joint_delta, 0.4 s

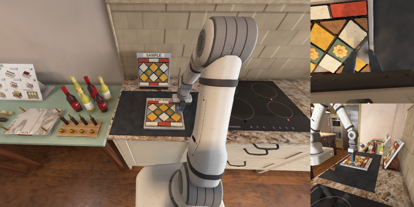R joints 7 26 122 1 32 -2, 494 -55 973, 0 1 -100, -10 -99 -1, 28. Torso joints 574. Base. Camera 2 143 1603, 66 -5 -75, -8 -100 0

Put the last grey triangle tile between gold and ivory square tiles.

R501501499497500506472
